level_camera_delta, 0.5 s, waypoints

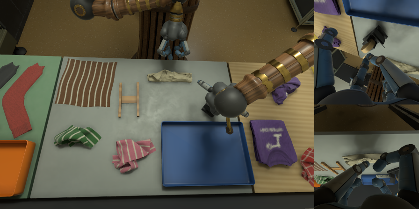R 122 710 556, 0 91 -43, 71 -30 -64, 15, tips 0 0 179, 34 0 132, 0 34 132, -34 0 132. L 323 633 293, 35 83 43, -52 56 -65, 0, tips 0 12 183, 116 0 177, -2 -2 180, -115 0 177. Base. Camera 800, 6 93 37, 100 -7 0

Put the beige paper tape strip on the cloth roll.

R500500500500500500501t500501500i500500500m500500500r501499500 L500498500500500500500t500466478i500500500m501539471 B500500500
